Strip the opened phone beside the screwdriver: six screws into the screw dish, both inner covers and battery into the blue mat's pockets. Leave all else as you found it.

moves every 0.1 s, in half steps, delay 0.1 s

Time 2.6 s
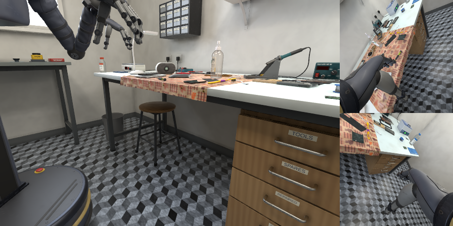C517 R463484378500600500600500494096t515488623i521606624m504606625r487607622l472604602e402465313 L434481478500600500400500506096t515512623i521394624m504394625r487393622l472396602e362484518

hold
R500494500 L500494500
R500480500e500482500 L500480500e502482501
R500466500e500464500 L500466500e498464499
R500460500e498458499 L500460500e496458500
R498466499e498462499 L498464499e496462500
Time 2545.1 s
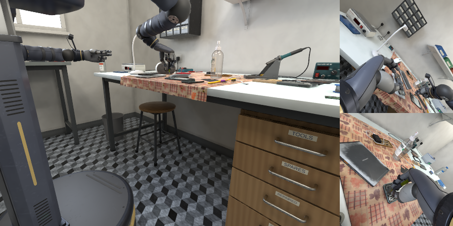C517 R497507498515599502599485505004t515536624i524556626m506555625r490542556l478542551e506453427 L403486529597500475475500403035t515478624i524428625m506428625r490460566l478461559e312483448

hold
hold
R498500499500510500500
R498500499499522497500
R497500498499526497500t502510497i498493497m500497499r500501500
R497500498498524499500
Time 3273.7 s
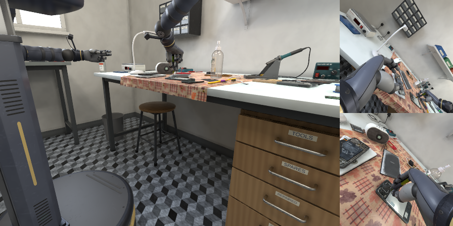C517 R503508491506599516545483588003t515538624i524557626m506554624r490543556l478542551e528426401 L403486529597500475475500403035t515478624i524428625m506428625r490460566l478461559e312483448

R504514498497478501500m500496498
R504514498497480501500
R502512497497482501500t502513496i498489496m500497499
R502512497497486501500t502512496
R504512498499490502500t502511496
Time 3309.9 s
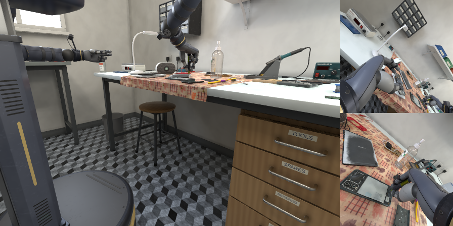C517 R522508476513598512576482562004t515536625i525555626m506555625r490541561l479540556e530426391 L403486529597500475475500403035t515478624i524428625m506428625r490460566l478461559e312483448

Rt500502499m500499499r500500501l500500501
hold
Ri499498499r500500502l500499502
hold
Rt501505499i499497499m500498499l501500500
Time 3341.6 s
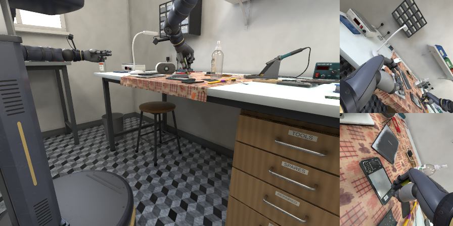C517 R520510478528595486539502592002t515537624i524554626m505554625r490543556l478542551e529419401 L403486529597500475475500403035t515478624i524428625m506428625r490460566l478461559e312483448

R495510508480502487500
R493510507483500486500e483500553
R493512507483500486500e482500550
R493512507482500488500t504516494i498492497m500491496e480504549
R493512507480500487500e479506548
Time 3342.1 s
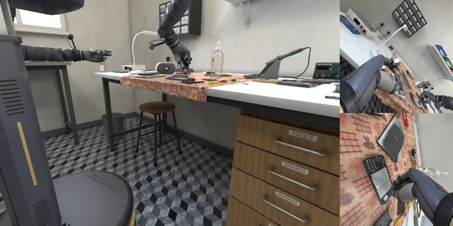C517 R519511480540587470541512590002t513537624i524553625m505555625r490543556l478542551e525418415 L403486529597500475475500403035t515478624i524428625m506428625r490460566l478461559e312483448

R494514506483500486500e477508547
R494514506483500486500e476508544
R494514506482500488500e479522532
R495514504483500489500e482528524
R497510501490500494500e490518512
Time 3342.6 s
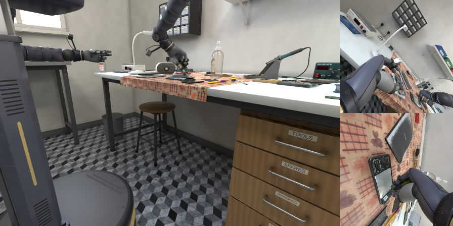C517 R518512482550575457543522588002t514537624i524553625m505555625r490543556l478542551e519421426 L403486529597500475475500403035t515478624i524428625m506428625r490460566l478461559e312483448

Re497514501
Rt505517494
hold
hold
hold
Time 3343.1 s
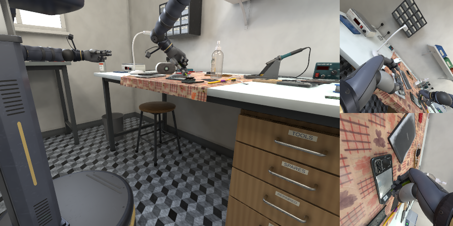C517 R517512482552572454543524587002t514537624i524553625m505554625r490543556l478542551e518423428 L403486529597500475475500403035t515478624i524428625m506428625r490460566l478461559e312483448

hold
hold
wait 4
R500502496
hold
R502502497
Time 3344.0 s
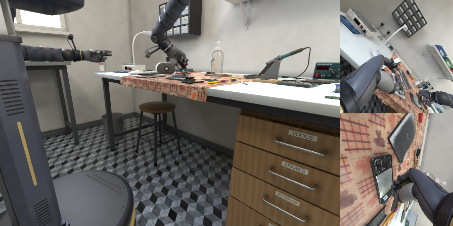C517 R517512482552572454543524587002t515537624i524553626m505554625r490543556l478542551e518423428 L403486529597500475475500403035t515478624i524428625m506428625r490460566l478461559e312483448

R502500497
hold
R501498498t501514495i498492497m500494497
R501498498
R501498498
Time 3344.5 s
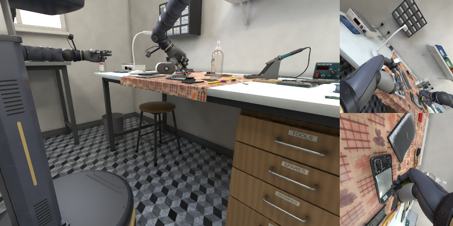C517 R518512482552572454543524587002t515537624i524554626m505554625r490543556l478542551e518423427 L403486529597500475475500403035t515478624i524428625m506428625r490460566l478461559e312483448

R501496498
R501494498
R501496498t501511496i498493497m501495497
R501496498
R501494498
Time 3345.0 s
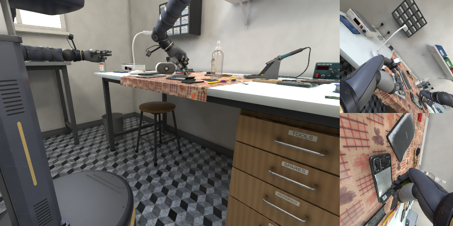C517 R518511481552573454543524587002t515537624i524554626m506555625r490543556l478542551e519422426 L403486529597500475475500403035t515478624i524428625m506428625r490460566l478461559e312483448

R501494498
R501494498
R501494498
hold
R500498500
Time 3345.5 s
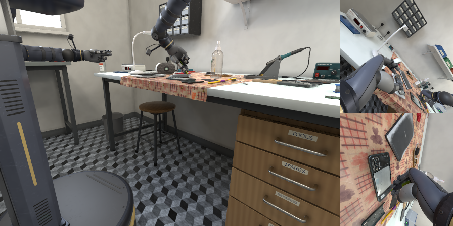C517 R518510481552573454543524587003t515537624i524554626m506555625r490543556l478542551e519421426 L403486529597500475475500403035t515478624i524428625m506428625r490460566l478461559e312483448

R500498500
hold
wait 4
R502496497511508505500
R507494493521514509500
R508494491525516509500e518494469
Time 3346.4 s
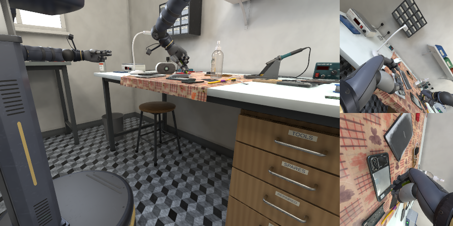C517 R518509481549575456545522587003t515537624i524554626m506555625r490543556l478542551e520421424 L403486529597500475475500403035t515478624i524428625m506428625r490460566l478461559e312483448

R506494490527516510500
R506494490524518511500
R505494492524518511500
R507494493525516509500
R508494491525516509500
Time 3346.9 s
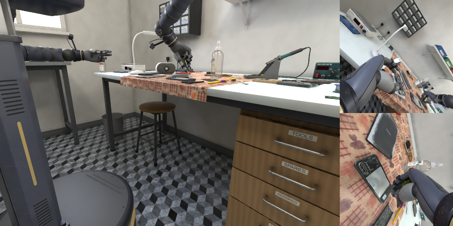C517 R520508479535588468558506582003t515537624i524554626m506555625r490543556l478542551e525421414 L403486529597500475475500403035t515478624i524428625m506428625r490460566l478461559e312484448

R506494490525516509500
R506496490525516509500
R506496490525516509500
R506494490525516509500
R506496490524516511500
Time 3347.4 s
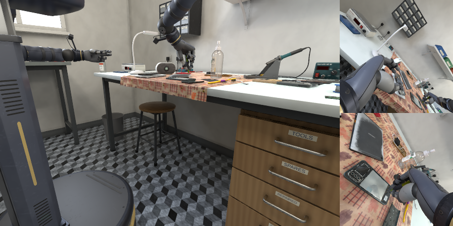C517 R521507477524596487570493571003t515537624i524554626m506555625r490543556l478542551e528423403 L403486529597500475475500403035t515478624i524428625m506428625r490460566l478461559e312484448

R505496492524516511500e506502466
R506496490525516509500e503502469
R504496491523516508500
R504498493516510505500
hold
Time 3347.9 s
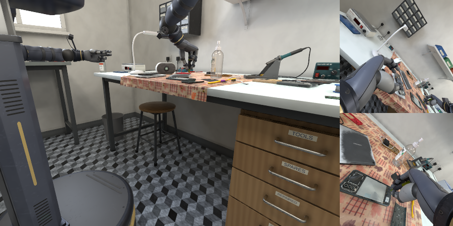C517 R522506475514599507581485557003t515537624i524554626m506555625r490543556l478542551e530424394 L403486529597500475475500403035t515478624i524428625m506428625r490460566l478461559e312483448

hold
hold
hold
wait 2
R496504500
R491508499503500499500t502512496i498494498
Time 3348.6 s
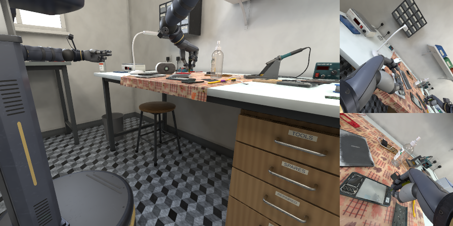C517 R523506475513599509582484556003t515537624i524554626m506555625r490543556l478542551e530425393 L403486529597500475475500403035t515478624i524428625m506428625r490460566l478461559e312483448

R494510498
R497508498
R498506499
R500506500
hold
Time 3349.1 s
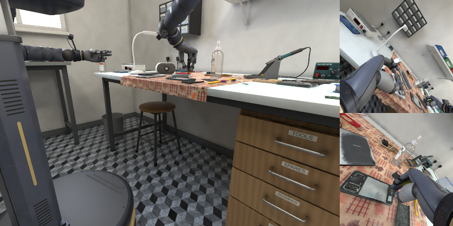C517 R521508474514599510581483555003t516537624i524555626m506555625r490543556l478542551e529426393 L403486529597500475475500403035t515478624i524428625m506428625r490460566l478461559e312483448

hold
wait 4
Rt500511496i498493497
hold
hold
hold
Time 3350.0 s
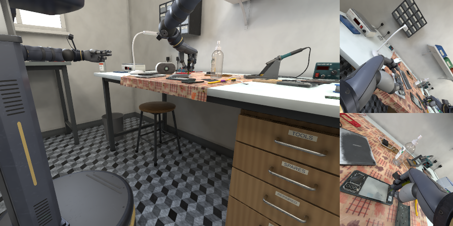C517 R521508475514599510581483555003t515537624i524554625m506555625r490543556l478542551e529426393 L403486529597500475475500403035t515478624i524428625m506428625r490460566l478461559e312483448

hold
R501500498
hold
R502500497
R502500497
R502500497
R502500497
